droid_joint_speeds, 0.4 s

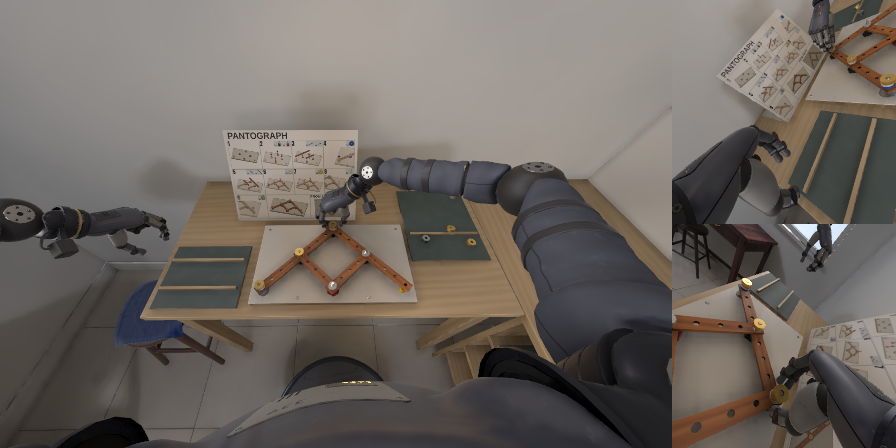R joints 77 32 -99 79 110 -44 -48, 554 -69 73, -1 -1 -100, 13 99 -1, 30, tips 15 25 124, 24 69 125, 6 69 125, -10 41 65, -22 39 59. L joints 99 80 -116 95 116 -42 -43, 502 412 152, 0 0 -100, -74 68 0, 41, tips 15 -19 124, 24 -75 125, 6 -75 125, -10 -40 65, -21 -39 59. Torso joints 738. Base. Head -9 53. Camera 124 -12 641, 60 -9 -80, -15 -99 0

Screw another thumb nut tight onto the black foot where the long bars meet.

[-0.13, -0.61, 0.38, -1.10, 0.29, -1.48, -2.02, 0.81, 0.002, 0.008, -0.001, 0.000, -0.019, 0.000, 0.000, -0.010, -0.001, 0.000, 0.000, 0.000, 0.000, 0.000, 0.000, 0.00, 0.01, 0.00, 0.01, -0.01, 0.00, 0.01, 0.57, 0.000, 0.000, 0.000, 0.000, 0.000, 0.000, 0.000, 0.000, 0.000, 0.000, 0.000, 0.000, 0.000, 0.000, 0.000, 0.000, 0.000, 0.000, 0.000, 0.00, 0.00]
